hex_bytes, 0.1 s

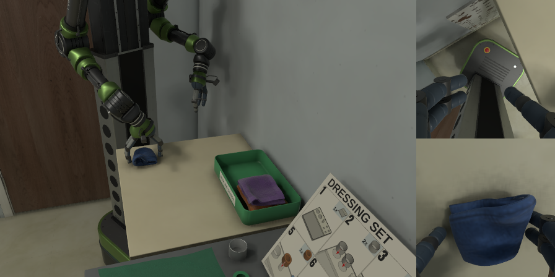R -221 718 1093, 0 100 0, -95 0 -30, 99, tips 0 -59 146, 12 58 147, -12 58 147. L -26 628 1355, 0 100 0, -29 0 -96, 46, tips 0 32 146, 12 -31 146, -12 -31 147. Base. Camera 1564, 1 50 86, 100 -2 0

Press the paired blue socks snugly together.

80080080080080080035A800800800800800800800800800800800800800800800A17800800800800800800800800800800800800
